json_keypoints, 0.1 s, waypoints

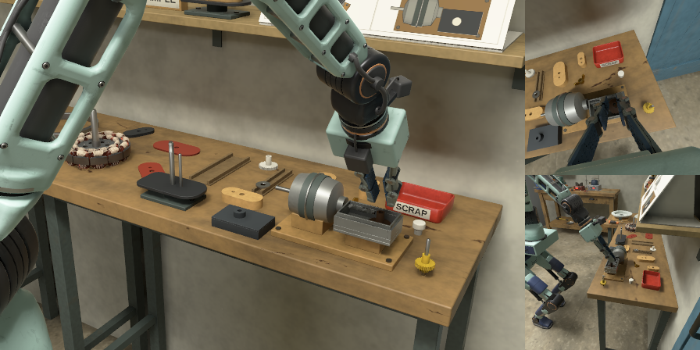R 598 -200 116, 59 1 -81, 2 -100 1, 19. Base. Camera -235 -473 511, 79 47 -40, 52 -86 2
{"arm": {"points": [527.7, -200.5, 213.5, 597.6, -180.1, 116.1, 598.4, -219.0, 116.3]}, "base": [0.0, 0.0, 0.000]}

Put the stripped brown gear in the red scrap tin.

{"arm": {"points": [526.7, -200.4, 198.8, 596.5, -180.0, 101.4, 597.3, -219.0, 101.6]}, "base": [0.2, 0.0, 0.000]}
